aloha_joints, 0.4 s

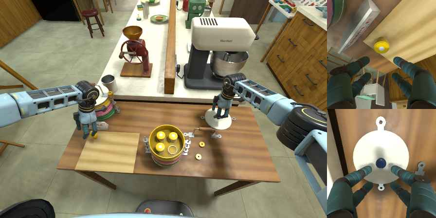R joints 68 26 -85 44 -100 72 18, 594 -262 62, 0 0 -100, -100 -2 0, 36, tips 18 -26 131, 19 26 131, -19 26 131, -19 -26 131. L joints 78 55 -107 84 -100 88 -101, 423 393 91, -31 30 -90, -69 -72 0, 44, tips 19 30 131, 19 -30 131, -19 -30 131, -19 30 131. Torso joints 811. Base. Head 4 53. Camera 129 6 683, 60 4 -80, 6 -100 0
[1.358, 0.952, -1.866, 1.465, -1.746, 1.531, -1.762, 0.40, 0.019, 0.030, 0.131, 0.019, -0.030, 0.131, -0.019, -0.030, 0.131, -0.019, 0.030, 0.131, 1.181, 0.449, -1.489, 0.762, -1.750, 1.255, 0.311, 0.32, 0.018, -0.026, 0.131, 0.019, 0.026, 0.131, -0.019, 0.026, 0.131, -0.019, -0.026, 0.131, 0.811, 0.000, 0.000, 0.000, 0.065, 0.919]

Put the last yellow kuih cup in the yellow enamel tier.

[1.353, 0.957, -1.869, 1.465, -1.753, 1.523, -1.764, 0.39, 0.019, 0.030, 0.131, 0.019, -0.030, 0.131, -0.019, -0.030, 0.131, -0.019, 0.030, 0.131, 1.181, 0.449, -1.489, 0.761, -1.750, 1.255, 0.311, 0.32, 0.018, -0.026, 0.131, 0.019, 0.026, 0.131, -0.019, 0.026, 0.131, -0.019, -0.026, 0.131, 0.811, 0.000, 0.000, 0.000, 0.064, 0.918]
